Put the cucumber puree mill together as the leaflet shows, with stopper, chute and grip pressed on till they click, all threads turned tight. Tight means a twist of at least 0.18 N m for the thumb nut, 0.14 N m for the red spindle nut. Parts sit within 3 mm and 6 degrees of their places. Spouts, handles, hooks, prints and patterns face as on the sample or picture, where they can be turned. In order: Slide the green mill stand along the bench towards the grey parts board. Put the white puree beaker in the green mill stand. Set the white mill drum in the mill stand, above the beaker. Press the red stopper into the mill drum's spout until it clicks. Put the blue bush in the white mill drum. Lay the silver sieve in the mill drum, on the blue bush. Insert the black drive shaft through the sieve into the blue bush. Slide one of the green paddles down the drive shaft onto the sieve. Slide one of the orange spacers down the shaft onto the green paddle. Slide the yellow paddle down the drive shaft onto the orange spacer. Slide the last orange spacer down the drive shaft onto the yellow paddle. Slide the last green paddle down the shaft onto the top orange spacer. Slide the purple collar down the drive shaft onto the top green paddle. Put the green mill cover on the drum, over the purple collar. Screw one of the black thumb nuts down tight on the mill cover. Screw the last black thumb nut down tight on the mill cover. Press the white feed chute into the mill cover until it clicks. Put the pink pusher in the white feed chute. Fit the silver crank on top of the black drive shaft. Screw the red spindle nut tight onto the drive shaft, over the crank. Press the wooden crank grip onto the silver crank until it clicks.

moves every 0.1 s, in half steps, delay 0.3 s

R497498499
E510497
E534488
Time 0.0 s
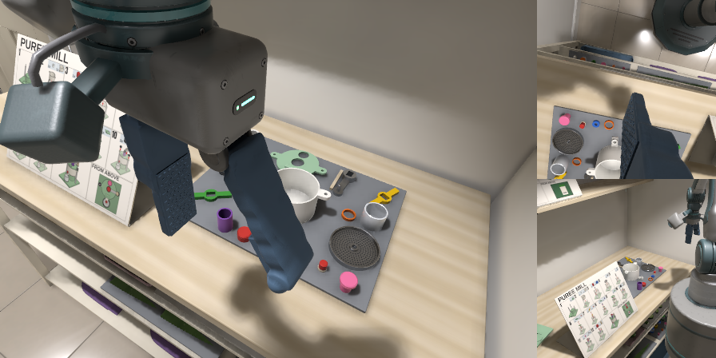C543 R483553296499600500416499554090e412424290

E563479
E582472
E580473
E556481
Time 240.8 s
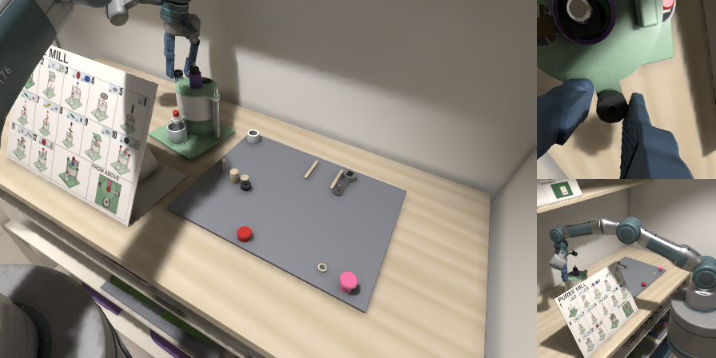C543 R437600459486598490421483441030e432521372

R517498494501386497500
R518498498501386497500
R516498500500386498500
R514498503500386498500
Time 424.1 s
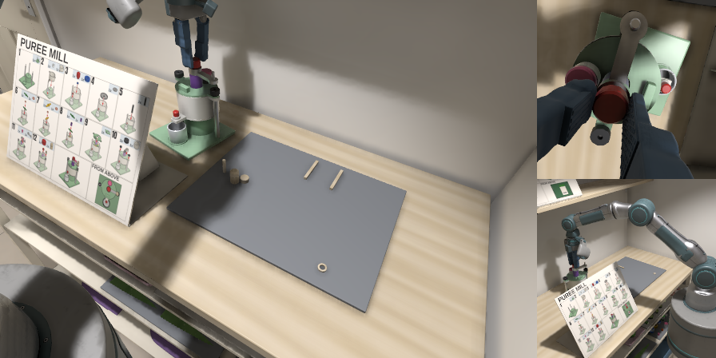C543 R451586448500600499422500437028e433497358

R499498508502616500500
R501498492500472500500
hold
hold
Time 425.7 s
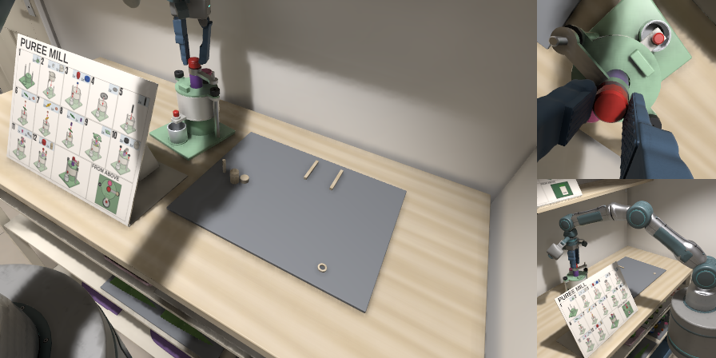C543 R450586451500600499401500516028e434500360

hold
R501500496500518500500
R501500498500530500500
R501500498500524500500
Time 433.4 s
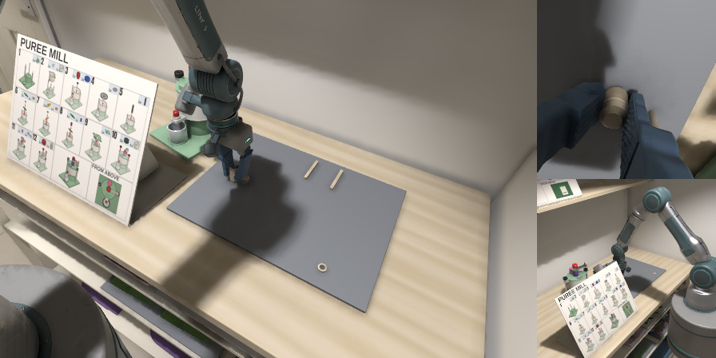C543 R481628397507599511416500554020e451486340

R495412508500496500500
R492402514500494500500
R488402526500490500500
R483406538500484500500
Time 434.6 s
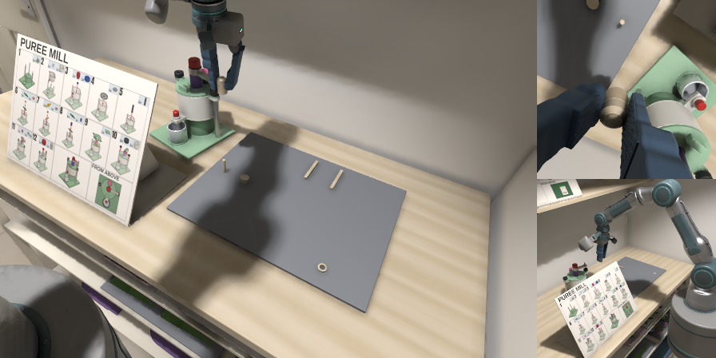C543 R471582424502599512402499520020e439478334

R482486548502480502500
R489494526502488502500
R496498508
R500496500
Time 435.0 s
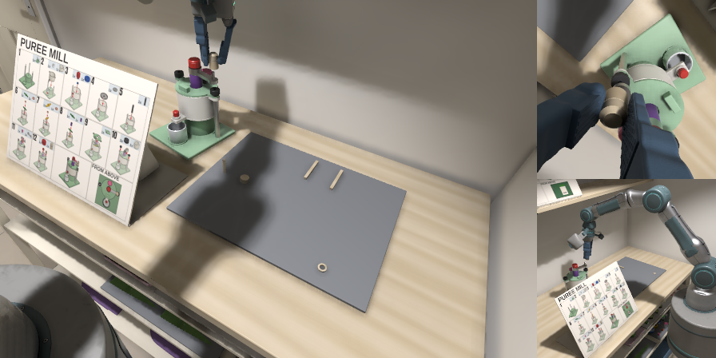C543 R465578439498599513400498499020e439484343

hold
hold
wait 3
R502498496
hold
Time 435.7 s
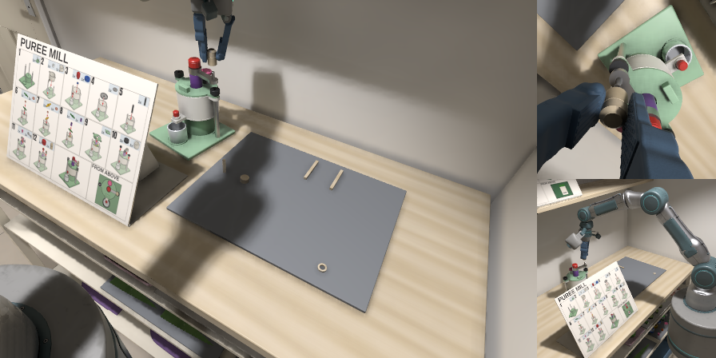C543 R464578440497599513400498497020e439485344

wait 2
R502496506
R506496518
R512498534
R516498546
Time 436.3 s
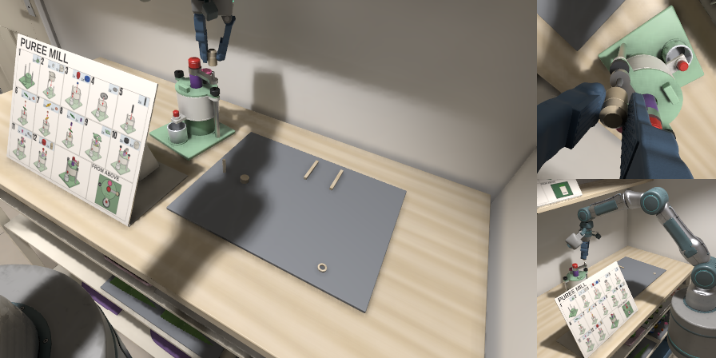C543 R465578441497599513400498497020e439485345

R518498552
R518496552
R516496552
R516496550
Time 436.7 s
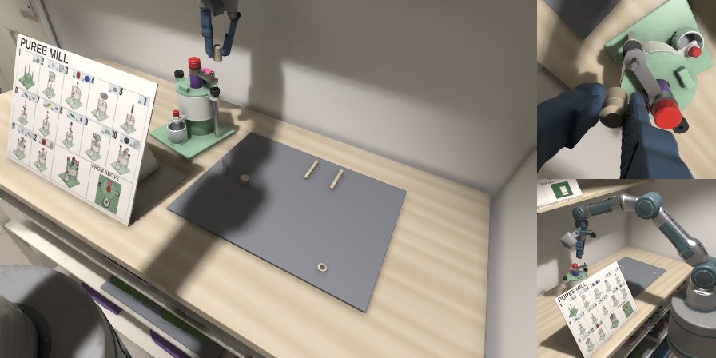C543 R468578450497599513400498497020e442494352

R512498540
R508498524
R504496508
hold
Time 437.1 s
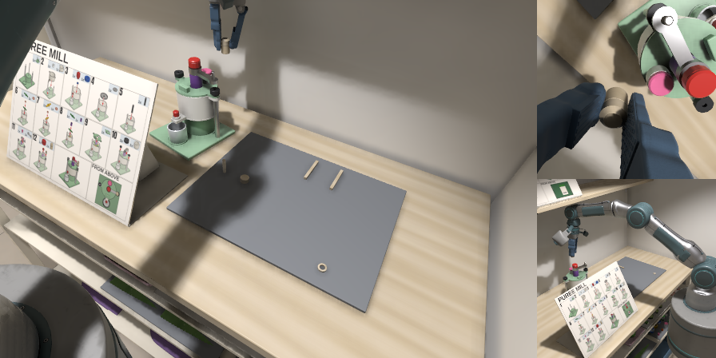C543 R471578461497599513400498497020e444507362

hold
hold
R496498488
R492498478
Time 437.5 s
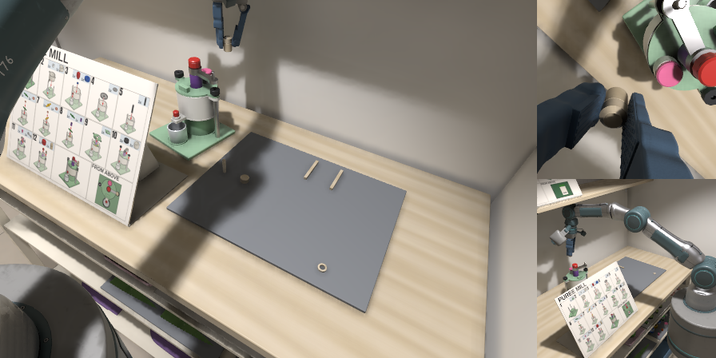C543 R471578463497599513400498497020e445509363

R484496464
R478496452
R476496446
R478496446
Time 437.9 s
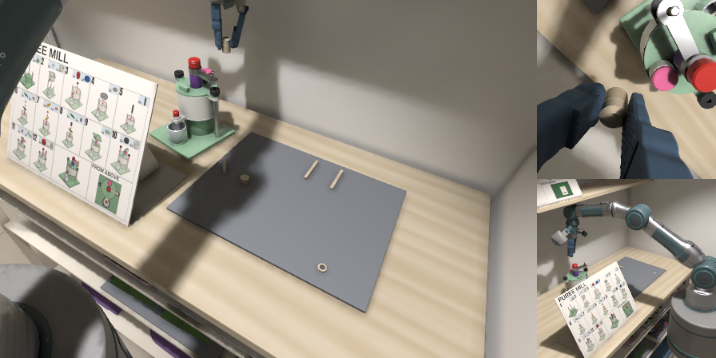C543 R470578459497599514400498497020e443503359

R482498458
R488498472
R494498486
hold
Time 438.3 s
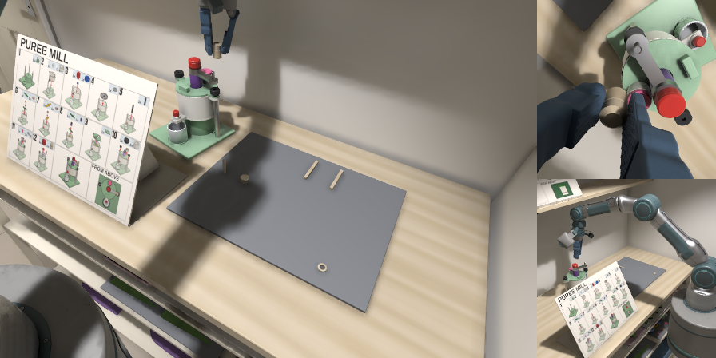C543 R465578449498599514400498497020e440492351

hold
hold
R500494488
R500492476
R500490464
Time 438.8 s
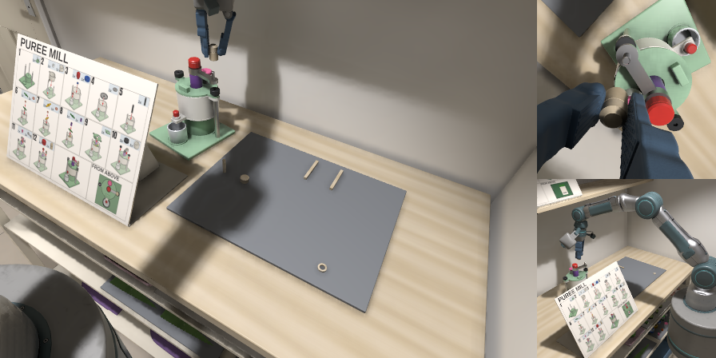C543 R464578448497599513400498497020e440490350

R502490460500498500500
R502496470
R500506482
hold
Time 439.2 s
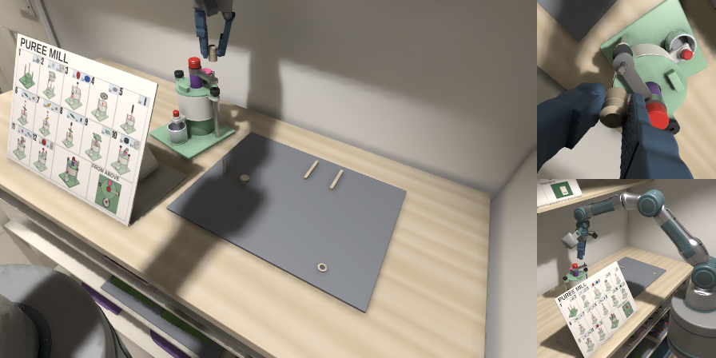C543 R464577443497599514400498497020e439486345

hold
hold
hold
hold
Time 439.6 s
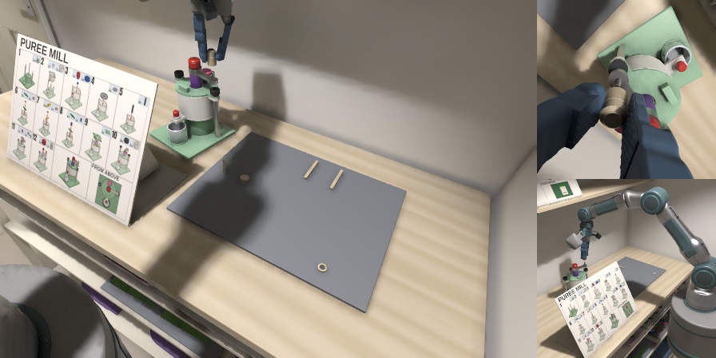C543 R464578440497599513400498496020e439485344

R502504496
R502512496
R502516496
R502512496
R500506496
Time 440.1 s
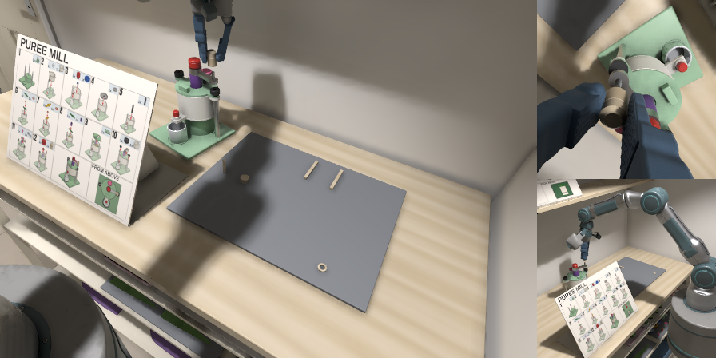C543 R464580440497599513400498496020e439485344

hold
hold
hold
R502500498
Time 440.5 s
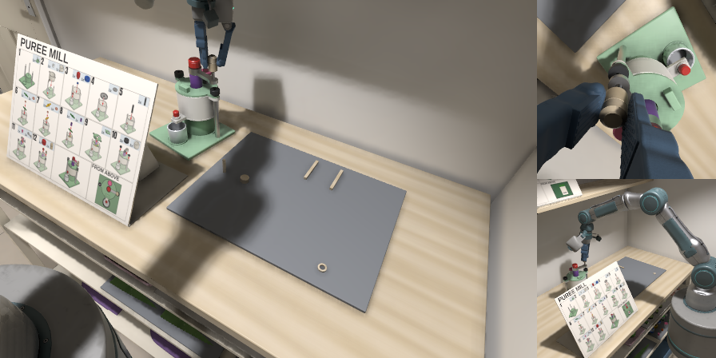C543 R464582440497599513400498496020e439486345

R500504498500502502500
R500506498
R500506496
R500504496
hold
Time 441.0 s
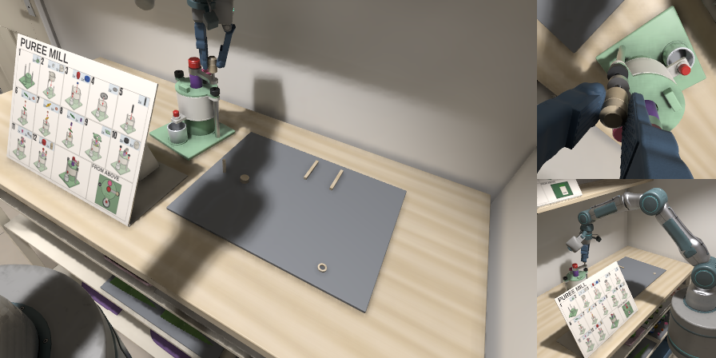C543 R464583440497599513400497497020e439486345

hold
hold
R500502496
R500508496
R500512498
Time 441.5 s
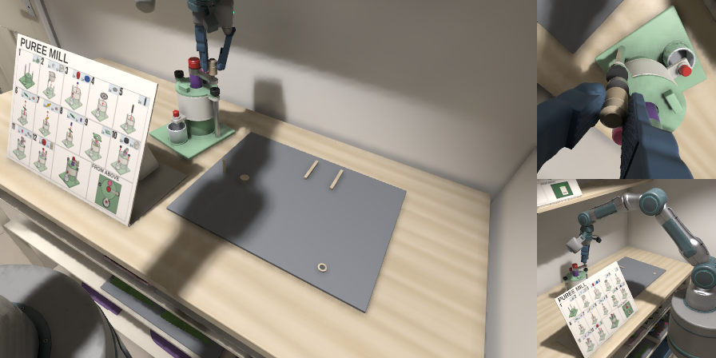C543 R464584440497599513400497497020e439486345

R502512498
R502514498
R500514496
R500514496
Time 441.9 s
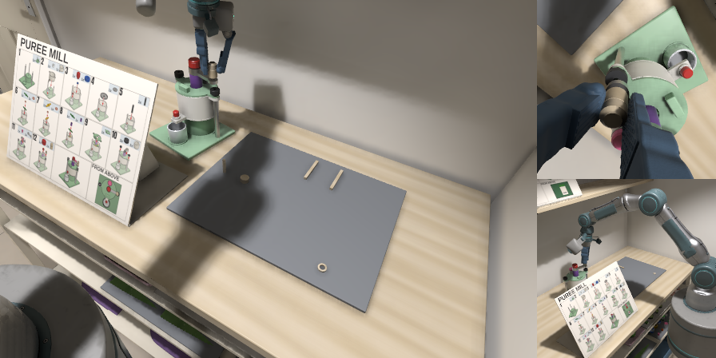C543 R464587440497599513400497497020e440487346

R500520496
R500524496
R500528496
hold
